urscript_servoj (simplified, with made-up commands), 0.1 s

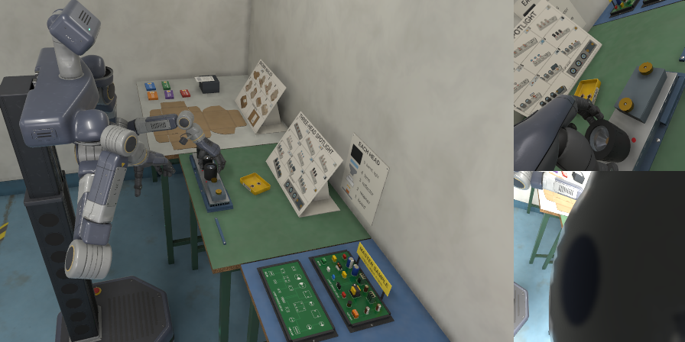R joints 98 64 -31 141 126 -108 0, 211 -231 367, 0 0 -100, 68 73 1, 96, tips 15 -12 123, 21 106 124, 4 106 125, -13 107 122, -28 104 102. L joints 66 31 -79 96 40 -65 -14, 489 191 89, 0 0 -100, -86 51 0, 65, tips 14 -7 124, 24 -87 126, 6 -86 125, -10 -41 65, -22 -39 59. Torso joints 659. Base. Camera 163 -1233 1106, 29 77 -57, 95 -31 7
right: servoj([1.7100, 1.1218, -0.5342, 2.4639, 2.1910, -1.8879, 0.0032])
right: rq_move(0)
right: set_thumb([0.015, -0.012, 0.123])
right: set_index([0.021, 0.106, 0.124])
right: set_middle([0.004, 0.106, 0.125])
right: set_ring([-0.013, 0.107, 0.122])
right: set_little([-0.028, 0.104, 0.102])
left: servoj([1.1575, 0.5493, -1.3736, 1.6806, 0.7021, -1.1387, -0.2526])
left: rq_move(83)
left: set_thumb([0.014, -0.007, 0.124])
left: set_index([0.024, -0.087, 0.126])
left: set_middle([0.006, -0.086, 0.125])
left: set_ring([-0.010, -0.041, 0.065])
left: set_little([-0.022, -0.039, 0.059])
set_torso([0.659])
set_base([0.000, 0.000, 0.0000])

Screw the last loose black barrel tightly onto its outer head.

right: servoj([1.7088, 1.1214, -0.5360, 2.4637, 2.1880, -1.8874, 0.0029])
left: servoj([1.0987, 0.3750, -1.3380, 1.7684, 0.2158, -1.2147, 0.2626])
left: rq_move(82)
left: set_middle([0.006, -0.087, 0.125])
left: set_ring([-0.010, -0.040, 0.065])
left: set_little([-0.022, -0.039, 0.060])
